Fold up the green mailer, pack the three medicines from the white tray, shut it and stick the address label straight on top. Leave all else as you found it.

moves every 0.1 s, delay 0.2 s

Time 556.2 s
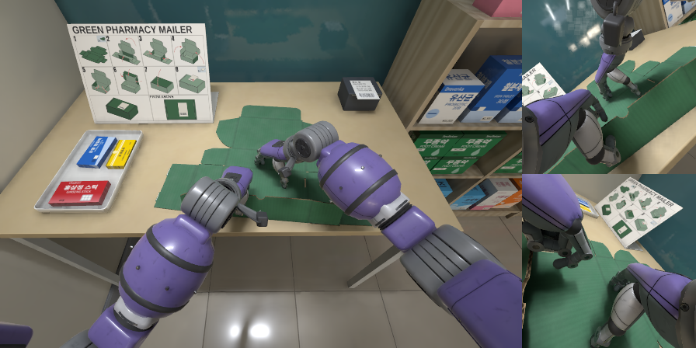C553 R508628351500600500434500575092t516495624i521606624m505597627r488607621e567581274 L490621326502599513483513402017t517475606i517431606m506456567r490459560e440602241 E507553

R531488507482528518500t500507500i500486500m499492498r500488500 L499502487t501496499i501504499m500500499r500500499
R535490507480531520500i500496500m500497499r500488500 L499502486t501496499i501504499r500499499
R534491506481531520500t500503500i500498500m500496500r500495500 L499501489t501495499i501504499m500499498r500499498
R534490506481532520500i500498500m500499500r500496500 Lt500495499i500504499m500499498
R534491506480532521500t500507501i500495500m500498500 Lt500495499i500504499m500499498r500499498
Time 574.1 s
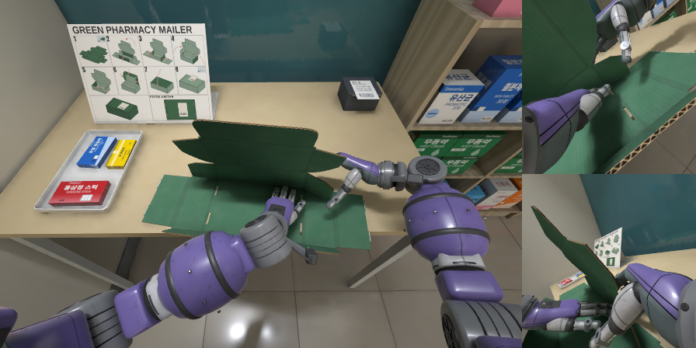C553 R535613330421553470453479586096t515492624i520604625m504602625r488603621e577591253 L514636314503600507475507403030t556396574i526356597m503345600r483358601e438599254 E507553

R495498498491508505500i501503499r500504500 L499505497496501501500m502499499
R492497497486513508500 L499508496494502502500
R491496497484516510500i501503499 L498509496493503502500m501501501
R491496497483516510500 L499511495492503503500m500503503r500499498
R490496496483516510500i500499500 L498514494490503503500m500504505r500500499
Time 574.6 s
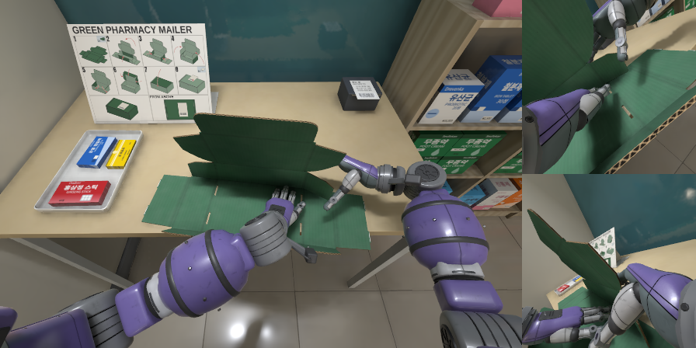C553 R533611330415544473463486592096t515488623i521607624m504606625r488607621e576593249 L513637313501600503474503403031t556396574i526356597m505343598r483356599e438599255 E507553

R490496497484516510500m500498501 L499516494489503503500i501502502m500504505r501503503
R490497497484516511500 L498516495m501507509r502502501
R492498495488511509500r500499501 Li502504505m502508511r502504504
R496503491499500503500m499497501r500498501 Lm502510512r503505504
R501507487509490497500 Li502505506m502511514
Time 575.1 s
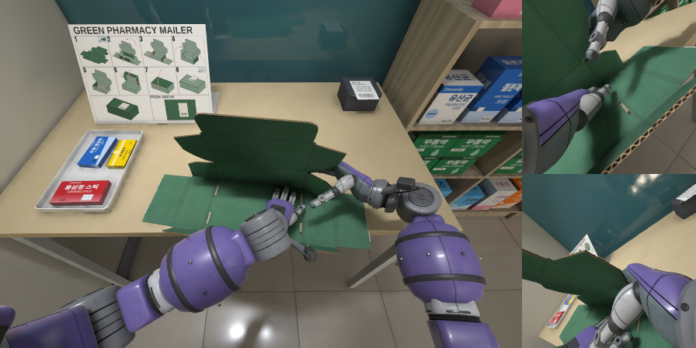C552 R528608329403522490492510599096t515487623i521606624m504608625r488609621e572599236 L513638313500600500472500404034t556396574i525353593m503340593r481352594e439599256 E507553

R502509486512485494500r499494502 Li503506507m503512515r503504503
R502509485510483492500m499491502r499490503 Lr503506505
R502510484508482489500i500498501m498489502r499488504 Li503507508m503514517r503505505
R501510485505484489500i499497501m498487503r499486504 Lm503514516r503505506
R500510489501489494500m497484503r499484505 Li503508509m503515517
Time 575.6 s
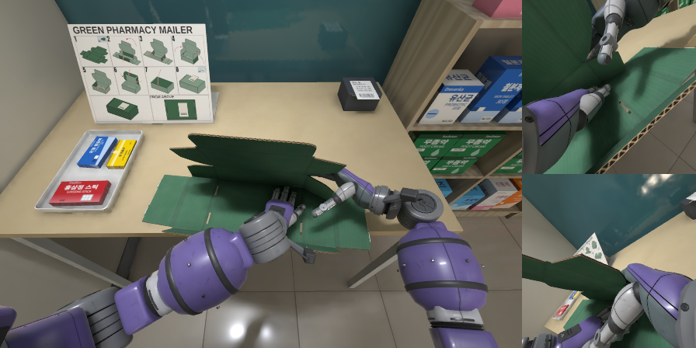C552 R528610324405527482481499598096t515487623i522608623m505614624r488615619e573598236 L513638313501600501472502404035t556396574i526353592m503340593r481353593e438599256 E507553

R499509492497494497500i499495501m497482503r498482505 Li503509509m503516517r503505507
Ri498495502m496480504r498480505 Li503509510m503514516
Ri498495502m496479504r498479506 Li503508509m503516517r502506507
Ri498495501m496478503r498478506 L499518495i503510511m503517518r502506507
Ri499495501m496477503r498477506 Li503509510m503518519r502506508
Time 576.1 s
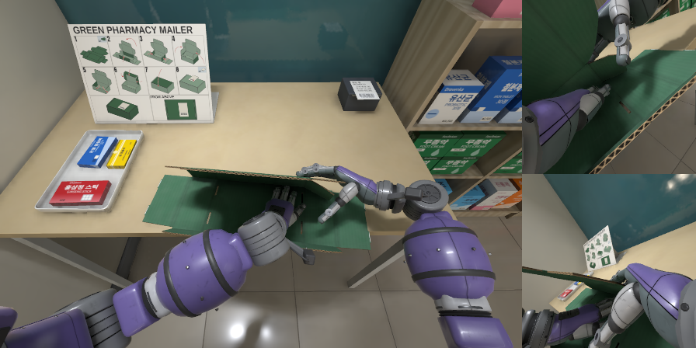C552 R530611322411537473469493595096t515487623i522608623m506615623r489615619e576597239 L513637313502600503472503404034t556396574i526354593m504341595r482353594e438599255 E507553

Ri499495501m496477503r498477505 Li503509510m503518519r502506508
Ri499494502m496476503r498476505 Li503510511m503519520
Ri499493502m495476503r498476505 Lm503520520r502507508
Ri499493502m495476503r498476505 Li503511512m503520521r502507508
Rr498476504 Li503512512m503521521r502507508
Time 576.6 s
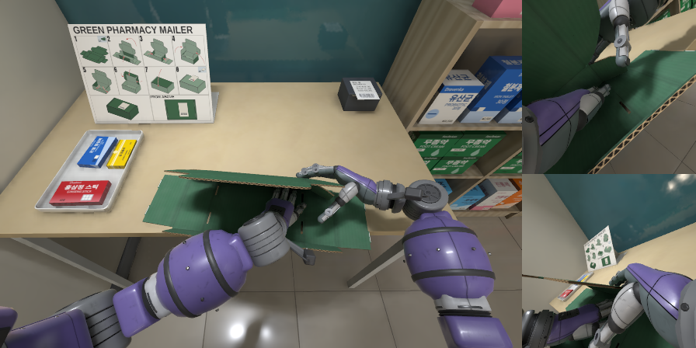C552 R529610322411537474469493595096t515488623i521603625m506610624r488611620e576597239 L514637313502600504472504404033t556396574i527354594m504342596r482353595e438599255 E507553

Ri499495501m496477502r498476504 Lm503523522r502507508
Ri499495501m496478501 Li502511511m502525522
Lm502525522
hold
Ri499496501m496480501 Lm501525522r501505505
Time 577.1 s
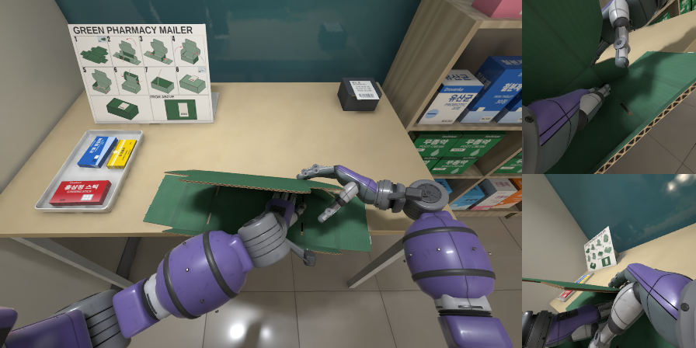C552 R530610322411537474469492595096t515488623i521598626m505606625r488606621e576597239 L514636313502600505472505404030t556396574i527357597m505344599r483356598e438599255 E507553

Lm501526522
Rm496481501 Lm501526522r501505504
Li502508508m501526522r501504503
Ri500497500r498480504 Lr501503503
Ri500498500m496482501 Li501508508m501527522r501505505
Lm501527523r501505505
Rr498481503 Li501508507m501528523r501504504
hold
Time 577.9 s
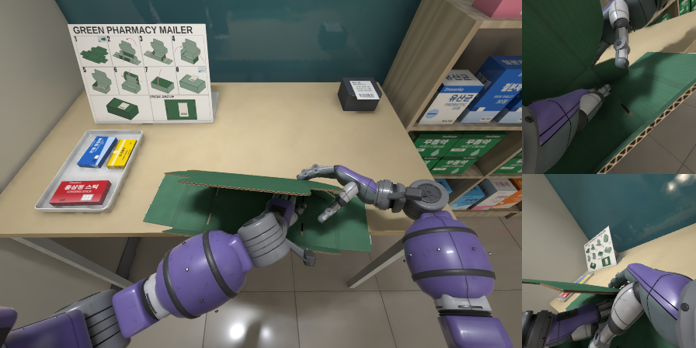C552 R530610322411537474469492595096t515488623i520597626m504605625r487606622e576597239 L514636313503600505472506404030t556396574i527357598m505345600r483357599e438599255 E507553

Ri500497501m496483501r499481503 Li502507506
R498511492495497498500 Li502507507
R499515489498492495500 Lr501503503
R500519485501487491500 Lm501528523
R500524481503484488500m496484501r499482503 Li501506507
R500529479502485488500m496483502 Li502506506m501529523r501502503
R500520486501490493500i500502499 Li500502502
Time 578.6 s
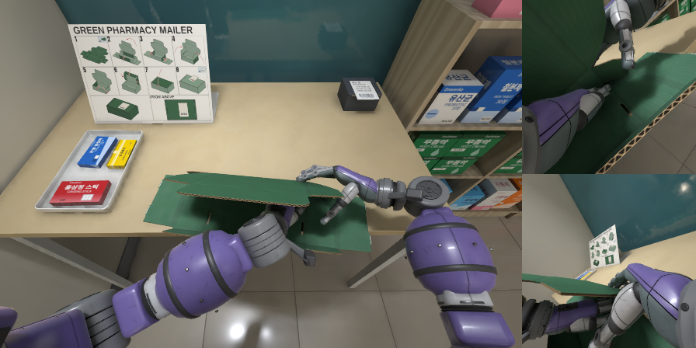C552 R530611321414543471463488592096t515488623i521598626m504606625r488606622e577596240 L514636313503600505471506404030t556396574i527358598m504345600r482357599e438599255 E507553

Ri500509498m498490501r498489502 Li500502502m501525519r500499500
Ri501510498m498491501r498489502 Li500501501r500498498
Rm498491501r498490502 Lm501524519r500499499
R499512495m498492501r498491502 Li499500500m501524518r499498498
Rm499493501r498491502 Li499500499m502524518
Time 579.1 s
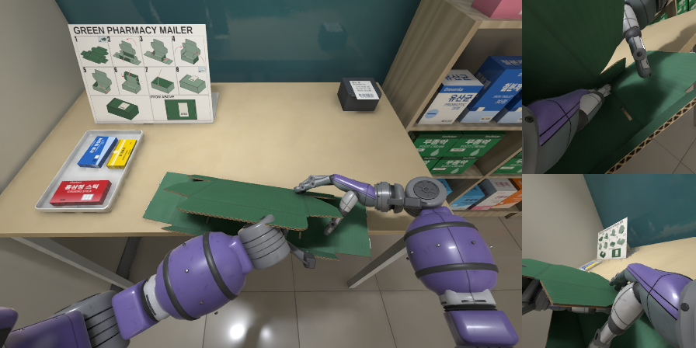C552 R531616317423553465451485586096t515488623i521605625m502602626r488602623e579595241 L514637312502600504471505404027t556396574i527360601m504348604r483356599e438599255 E507553

Rm499493501r498492502 Li500499499m502523518
Ri500502499m499494501r498492502 Li500498498r500498498
Rr497492501 Li500499499
Rm498494501r497493501 Li500499498
Rm498495502
Rr497493502 Li500499499m502523518
hold
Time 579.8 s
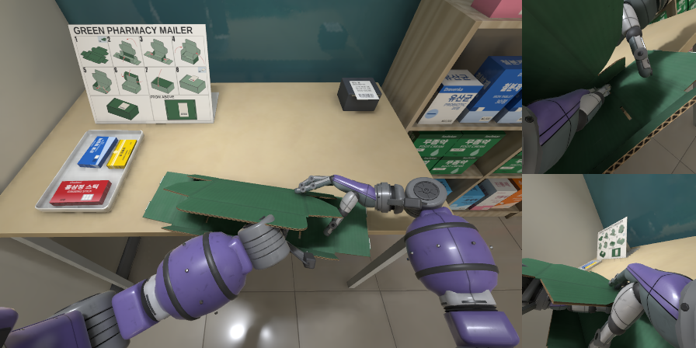C552 R531616316423553465451485586096t515488623i521602625m503604625r488605622e579595241 L514637312502600504471504404029t556396574i527358598m504347603r482354597e438599255 E507553

Rm499494501r496493502
Rm499494501 Lm502523519
Rr496493502
Rm499495501
hold
Rr496494502
Rr495494502
hold
Lm503523519
hold
hold
Rm499495502
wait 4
Rm498495501 Lm502523520
Rr495493503
hold
hold
Rr495492502 Lm503522519
hold
hold
hold
R496501500489507502500
R494492504483516507500 Lm502522518
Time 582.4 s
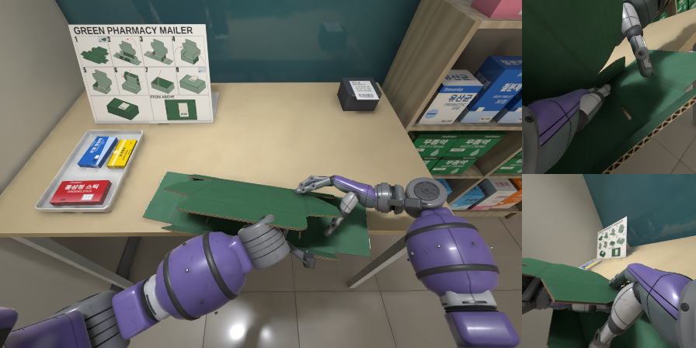C552 R531616316423553465451486586096t515488623i521602625m504606625r487607622e579595241 L514637312502600503471504404030t556396574i527357597m505346602r482354597e438599255 E507553

R493489509481521512500
R495490515482521513500m500497501
R496491521480521512500m501500500r499493501 Lm502523520
R496490525478520509500m501504499r499495500 Lm502523520
R495491528476519507500m501504499r500498500
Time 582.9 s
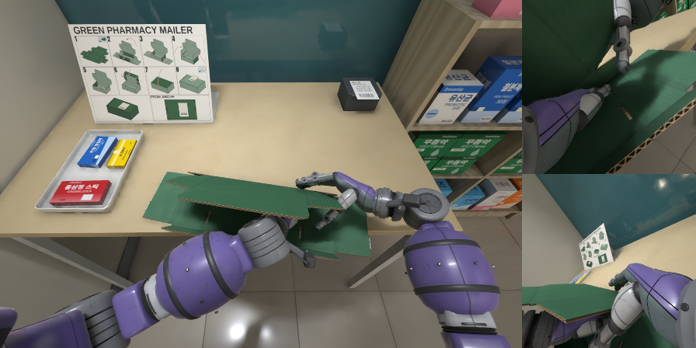C552 R528611320409534478477500597096t515488623i521602625m502602626r483604623e576598233 L514637312502600503471504404030t556396574i527357597m505346601r482354597e438599255 E507553

R494493529475518505500t501502501m501503499r500501500 Lm502524521
R493495531474517504500r501502500 Lm503525521
R493498531474516503500t502502501r501502499
R495504533474516502500r502501500 Lm504526522
R500508532476515501500r502500500 L497517498
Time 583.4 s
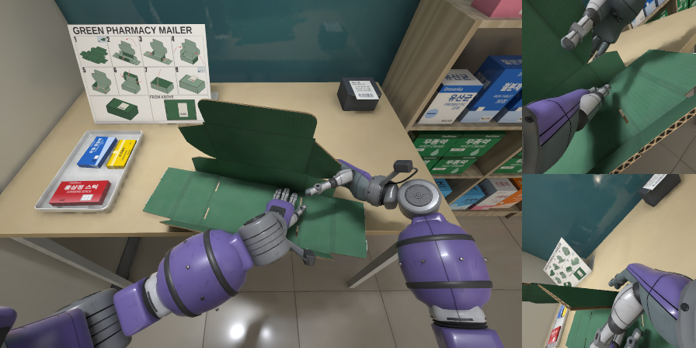C552 R527605333401517500507539592096t515487623i521602625m504606625r484604622e573598237 L513637313501600503471503404030t556396574i527357597m503345600r482354597e438599256 E507553

R515508520483511499500t500502500r503500500 L498511501m504527522
R534505507491507498500t499500500r503501500 L498505505
R545503498496505497500r501502500 L500500507m503526522
R547502496498504497500 L500495507
R544502496498503497500 L500481504m501520515e509493521
